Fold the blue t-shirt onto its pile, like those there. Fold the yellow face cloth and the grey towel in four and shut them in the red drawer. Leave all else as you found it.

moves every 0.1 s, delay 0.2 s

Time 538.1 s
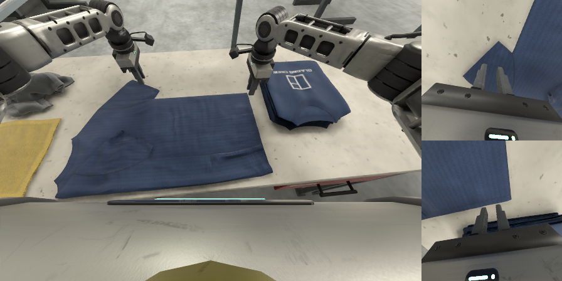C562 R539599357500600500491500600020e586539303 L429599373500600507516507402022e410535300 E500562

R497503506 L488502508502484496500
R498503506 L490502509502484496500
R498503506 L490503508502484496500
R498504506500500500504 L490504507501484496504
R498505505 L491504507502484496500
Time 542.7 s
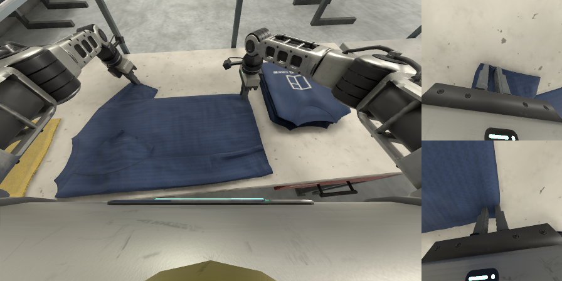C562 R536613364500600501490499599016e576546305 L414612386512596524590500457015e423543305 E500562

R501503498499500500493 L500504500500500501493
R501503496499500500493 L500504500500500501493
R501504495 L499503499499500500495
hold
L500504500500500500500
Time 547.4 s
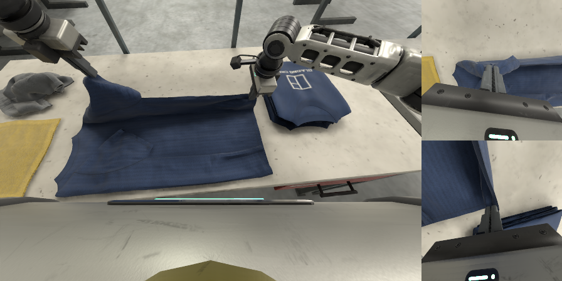C562 R538595345498598520491480598001e600540295 L419564335501597525599503486003e377525264 E500562

hold
R500501500e500495500 L500501500e500496499
Re500493500 Le499493498
Re499493500 Le499490498
Re499493499 Le499489498
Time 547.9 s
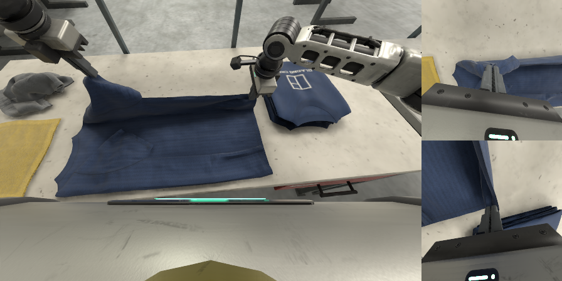C562 R538596345498598521491479597001e600540295 L419566336501597525599503485003e377525264 E500562

Re498490499 Le499487498
Re498489499 Le499486498
Re498489499 Le499485498
Re498489499 Le500485498
Re497489499 Le500485499
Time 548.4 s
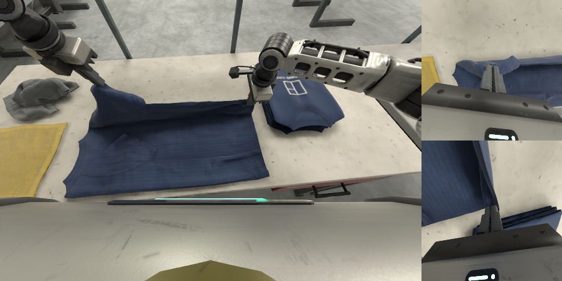C562 R538604345499598521491479597001e599543294 L419574336501597525599503485003e376526263 E500562

Re497490499 Le500486499
Re498491499 L500500500e500488499
Re498493500 Le500491500
R500499500 L500499500
Re499498500 Le500497500
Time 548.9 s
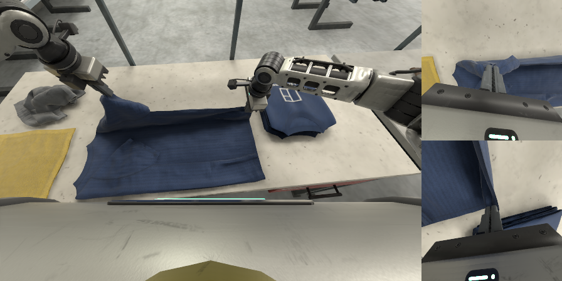C562 R538614345498598521491479597001e598547294 L419583336501597525599503485003e376529263 E500562

L500499500
hold
R500500500
hold
hold
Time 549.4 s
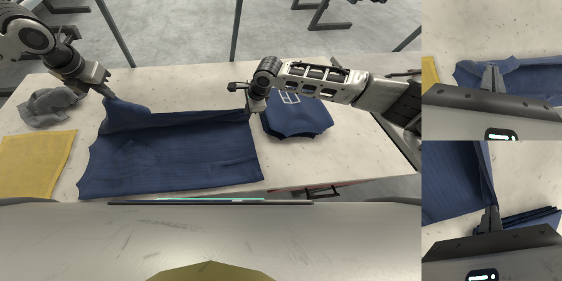C562 R538615345498598521491479597001e598548294 L419585336501597525599503485003e376529263 E500562

hold
R500499498501500500500 L501500494501499500500
R500499496502500500500 L501501488
R501500494502500500500 L501502485501499500500
R501500495502500500500 L501503485
R501500495502500501500 L502505485500499500500
R501500495503500501500 L502506485500498500500
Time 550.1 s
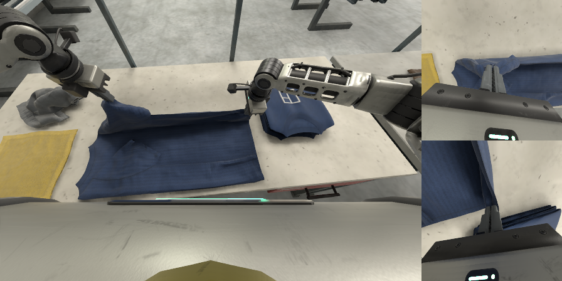C562 R538615343498597523491477597001e599548292 L420585331501596527599503487003e375529259 E500562

R501501494503500500500 L502506485501498500500
R500501494502500500500 L501506485
R500501495502500500500 L501507485501499501500
R501501495503500500500 L501508485501498501500
R501502494503500500500 L502510485501498500500
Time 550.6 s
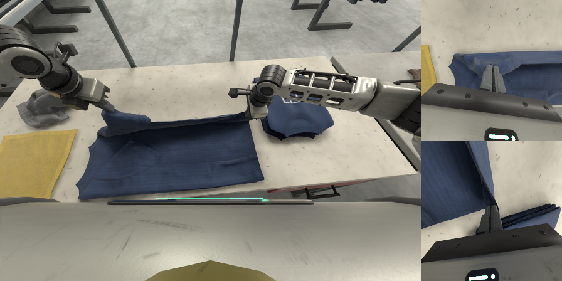C562 R538615340497596527491473596001e602549290 L420588323500596528599503489003e373529253 E500562

R500503494503500501500 L502512484501498500500
R501504495503500501500 L502513484502498500500
R501504495504500500500 L501514484
R501505494504500500500 L501515484501499500500
R500505494503500500500 L501516484501498500500
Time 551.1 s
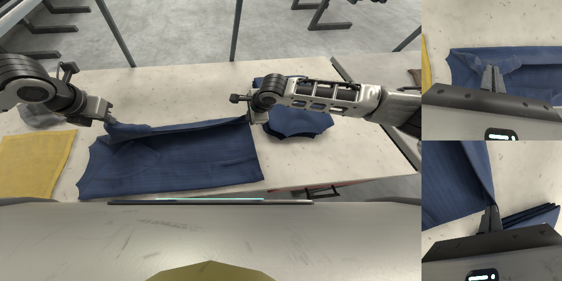C562 R539617337497594533491467594001e604550288 L421594315498595531600504493003e372529247 E500562

R501506495503500500500 L502517484502498500500
R501505495503500501500 L501516485
R501505495503500501500 L501516485502499500500
R501505495503500500500 L502515485502498500500
R500505495503500500500 L502514486502498500500
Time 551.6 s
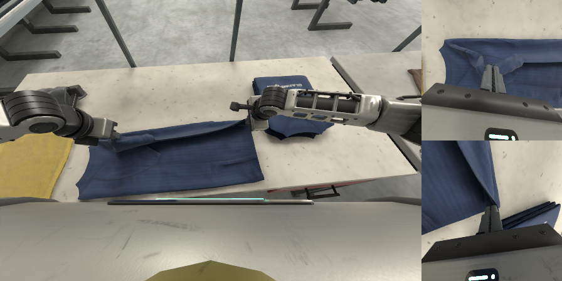C562 R539619335496592538491461592001e606552285 L422603306498594533600504495003e371529243 E500562

R500504495503500500500 L501514486502499500500
R501505495503500500500 L501514486502499500500
R501505495503500500500 L501514486503498500500
R501505496503500500500 L501514487503498500500
R500504496503500501500 L501513488503499500500
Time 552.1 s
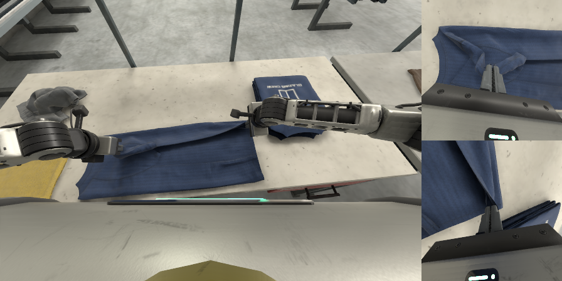C562 R540622332496590543491457590001e607554283 L423611299497593537600504498003e371529241 E500562

R500504496503500501500 L502513488502499500500
R500504496504500500500 L502514487502499499500
R500505496503500500500 L501514487503499499500
R501505496503500500500 L500514487503499500500
R501505496503500500500 L501513488503499500500
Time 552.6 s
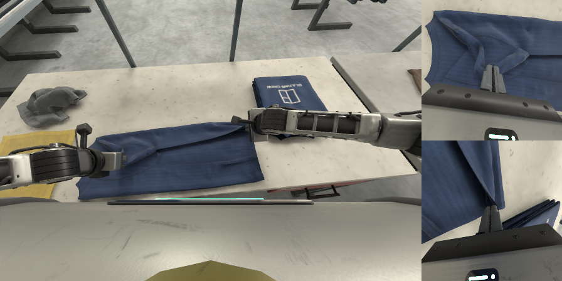C562 R540624330495587549491451587001e608556280 L423618292496591541600504501003e371530240 E500562

R501505496503500500500 L501513489502498500500
R500505496503500501500 L501514489502498500500
R500504497503500501500 L501513490503499500500
R500503498502500500500 L501508493
R500501499
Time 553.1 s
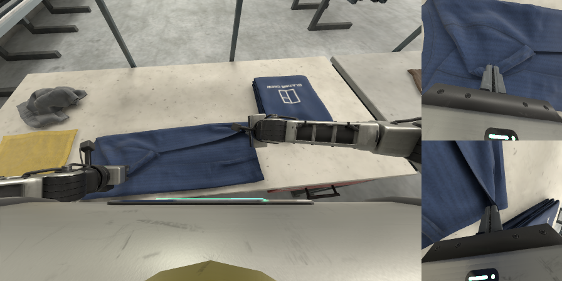C562 R540627328495585553492447584001e608558278 L424625286495589546600504503003e372534242 E500562

hold
hold
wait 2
R500500499500500500510 L499499500500500500510
R501500498500500500513 L499499500500500500517
R501500498 L500499500
